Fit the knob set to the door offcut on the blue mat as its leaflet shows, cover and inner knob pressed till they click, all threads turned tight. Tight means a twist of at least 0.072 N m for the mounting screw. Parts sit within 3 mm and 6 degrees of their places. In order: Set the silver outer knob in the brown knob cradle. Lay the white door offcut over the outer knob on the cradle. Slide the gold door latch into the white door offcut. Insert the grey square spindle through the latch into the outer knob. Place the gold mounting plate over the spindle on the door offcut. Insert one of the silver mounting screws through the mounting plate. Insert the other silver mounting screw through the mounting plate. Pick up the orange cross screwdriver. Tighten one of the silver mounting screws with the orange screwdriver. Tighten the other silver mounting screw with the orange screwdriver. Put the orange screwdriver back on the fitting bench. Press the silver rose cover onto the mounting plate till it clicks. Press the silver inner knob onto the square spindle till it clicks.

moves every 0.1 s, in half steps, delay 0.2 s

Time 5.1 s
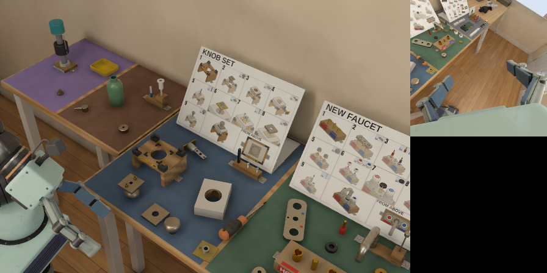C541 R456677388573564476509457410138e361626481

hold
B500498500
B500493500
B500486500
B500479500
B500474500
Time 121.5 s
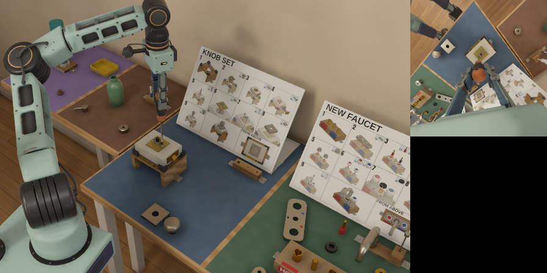C541 R468712537500600500457500590031e389666507

R502496499
R498488501501492502500
R496488501501450502500
R499494496503406501500
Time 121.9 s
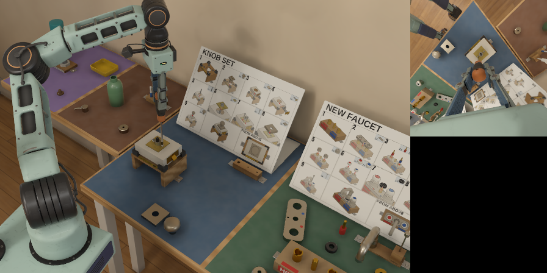C541 R468712537500600500457500590031e389666507

R501498496503386501500
R499500496502382499500
R499500496502382499500
R499500496502382499500e501460472
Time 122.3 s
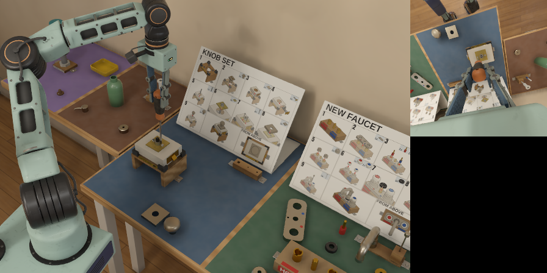C541 R467710537499600500414499551031e390659503

R501498496502382499500
R501500496502382499500
R505500496503382501500
R506498498503384501500
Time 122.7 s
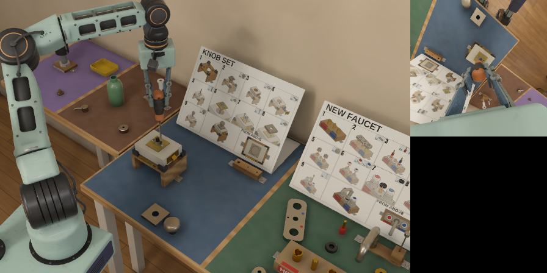C541 R467711536499600500406499465031e390649496

R506498500503382501500
R506498498504382501500
R502500499504382499500
R501500504502382499500e523470470
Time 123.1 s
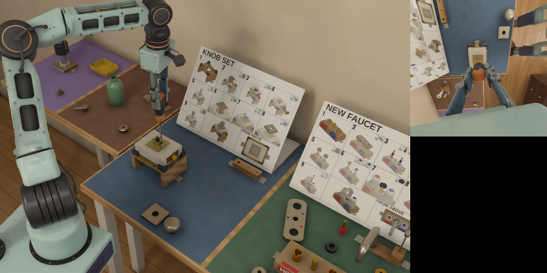C541 R468711535499600500469499405031e395640489

R504498505503382501500
R504498505503382501500
R501498504503382501500
R499498504503382501500
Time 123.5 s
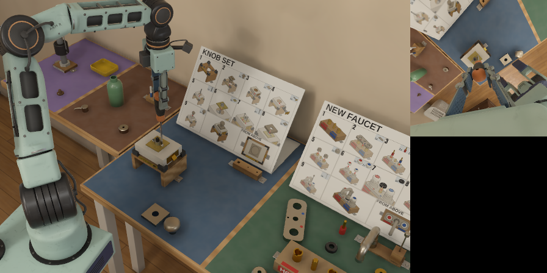C541 R469711536499600500555500417031e401632482

R499500504503384501500e516488484
R498500501504384501500e496500499
R495500504503382501500e489506506
R494500502502382499500e494504506
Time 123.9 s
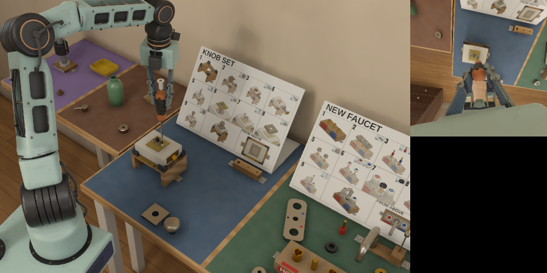C541 R469710537499600500600501491031e407628477

R499500504501382502500e500500500
R497498503501382502500e504498499
R496498499503384501500e497500499
R493500498503382501500
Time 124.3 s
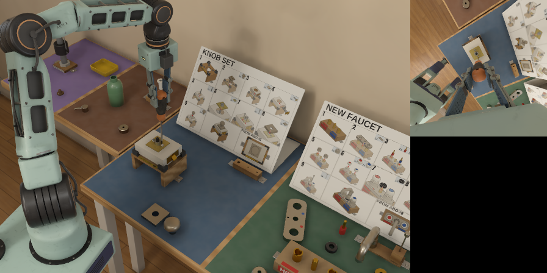C541 R468711537500600500569500573031e406628478

R497500497503382501500
R497498499500390500500e522484477
R496498501500434500500
R498500501500476500500
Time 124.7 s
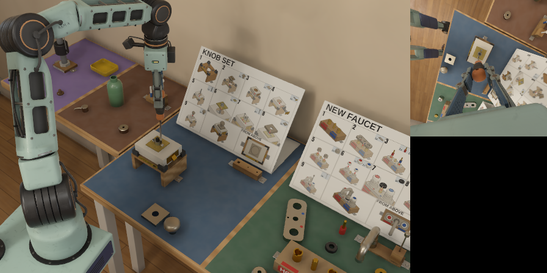C541 R468711537499600500486500599031e408626474

hold
hold
hold
R501500502
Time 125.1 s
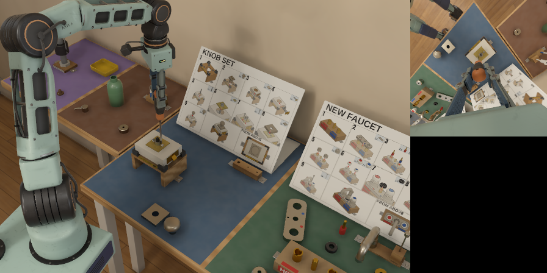C541 R467711537500600500457500590031e410625473

R503502501
R503508501
R503514501500508500500
R502510499500550500500
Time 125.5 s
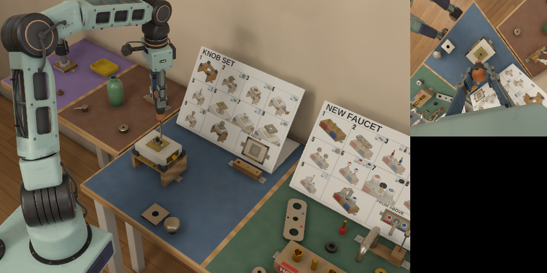C541 R468711537500600500457500590031e410626473

R503506501500594500500e476516521
R503506501500614500500
R501506504497618499500
R503506503497620499500
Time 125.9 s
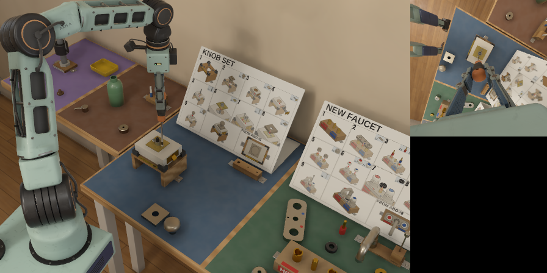C541 R469712537499600500503500600031e408627476

R503506503497620499500e468530535
R504506499499618498500
R499506498499620496500
R502506499497618497500e468540535
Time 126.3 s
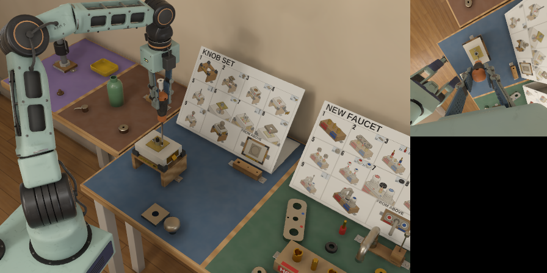C541 R469712537498600500581501559031e402633483

R504506499497618499500
R503506497497620499500
R499506496497620497500e470544536
R499506496497620497500
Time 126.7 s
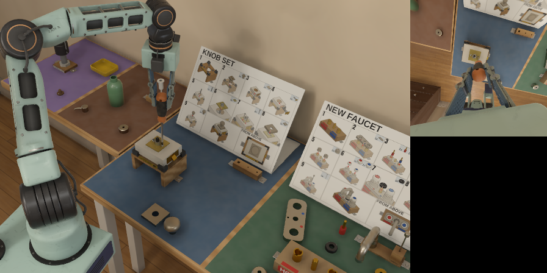C541 R470712537498600500597502475031e397640490

R498506501495612498500
R500506500496586499500
R499506498497558499500
R499506496499544498500e488524515
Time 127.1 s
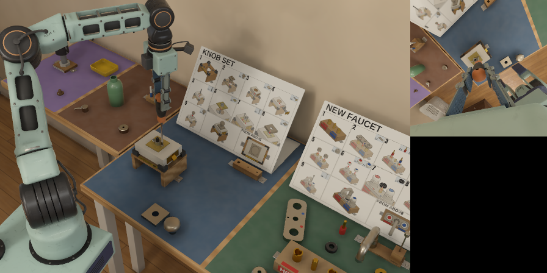C541 R469712536499600501545501411031e392648497

R500506500497540499500
R498506501497540499500
R498506501497546499500
R497506499497572499500
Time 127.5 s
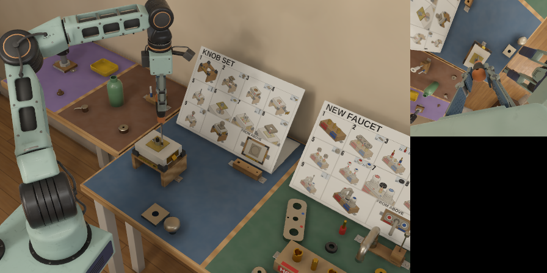C541 R469712536499600501514501401031e391653500

R498504501496602499500
R496506501496616499500e493528515
R497504503496618499500e493522509
R494506502497620499500e494508502
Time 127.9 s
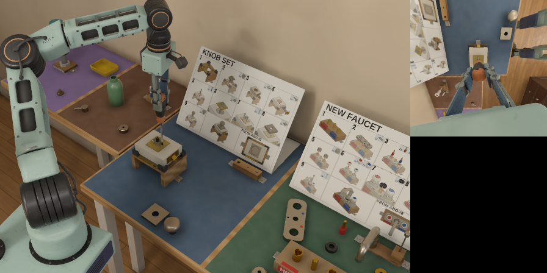C541 R469712536499600501454500411031e390658503

R494506502497620499500e496504501
R497506503498620501500e498502501
R498506505498620501500e503500501
R498506505498620501500e502506506
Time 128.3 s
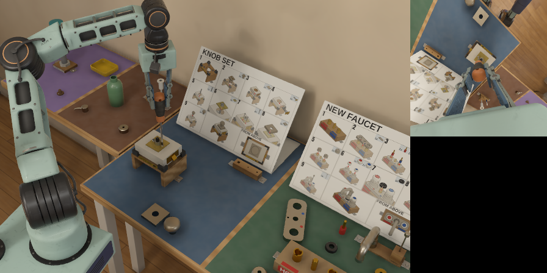C541 R468712536500600500402500481031e389660504

R500506506498620501500
R503506508498618501500
R501504504500610500500
R501504502502568499500
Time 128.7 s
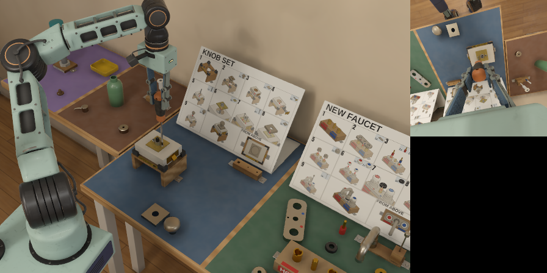C541 R468712537500600499424500565031e389663505

R501504502502526499500
hold
hold
R499496503
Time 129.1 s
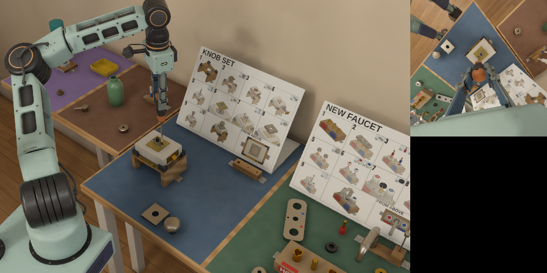C541 R468712537499600500457500590031e390667508

R499488503502492499500
R499488503502450499500
R499494498503406501500
R498500494503386501500e498442465
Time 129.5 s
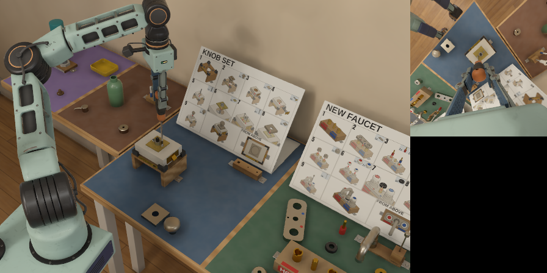C541 R468711537500600500451500587031e390666507

R498500494502382499500
R499498496502380499500
R501500497502382499500
R501500497502382499500
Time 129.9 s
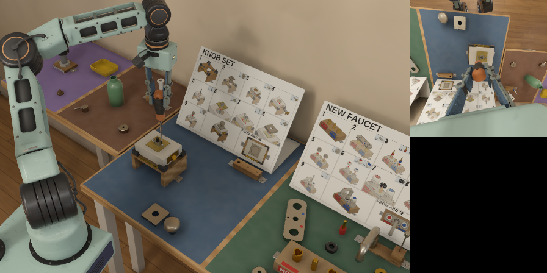C541 R468711536499600500405499530031e390655501

R501498497502384499500
R506498498503382501500e513464472
R506500498503382501500
R506500498503382501500
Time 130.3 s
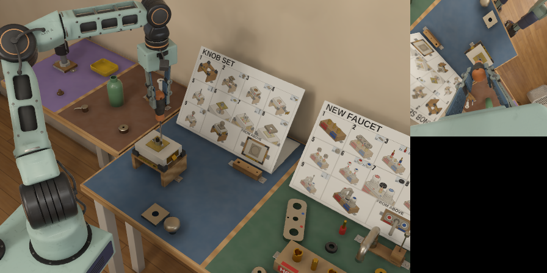C541 R468711536500600500423500436031e392646494

R501498502502382499500
R500498500504382499500
R503500503503384501500
R505498502503384501500
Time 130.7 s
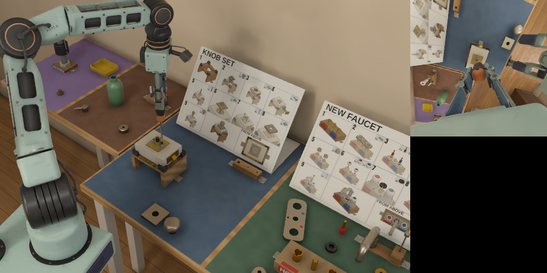C541 R469711536500600500503500400031e397638487

R506498504503384501500
R501500502503384501500
R499500504503382501500
R498498505503382501500e516488484
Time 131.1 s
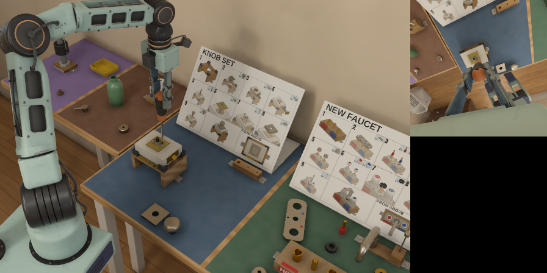C541 R470711536499600500580500440031e404631480

R498498505503382501500e498500501
R497500503503382501500e492504507
R498500501503384501500e493504505
R498500501503382501500e495504504
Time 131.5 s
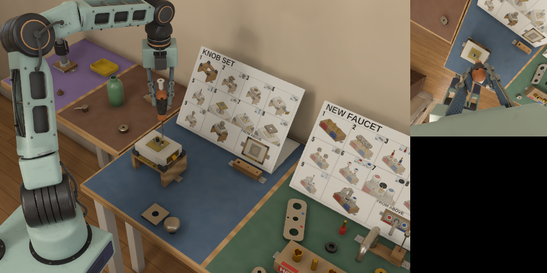C541 R469711537499600500597500524031e407628477

R496500501503382501500e496502501
R493500505500382500500e501496496
R494498502500384500500e502496495
R496498495503382501500
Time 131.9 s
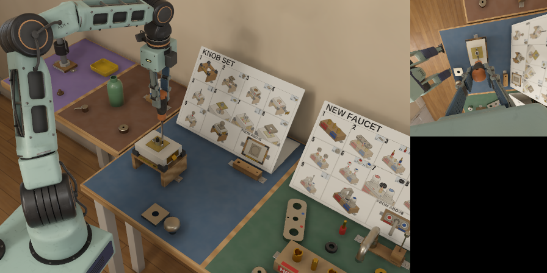C541 R469711538499600500541500591031e406629478

R496500495503390501500e520486478
R501498497501432502500
R498500501500476500500
hold
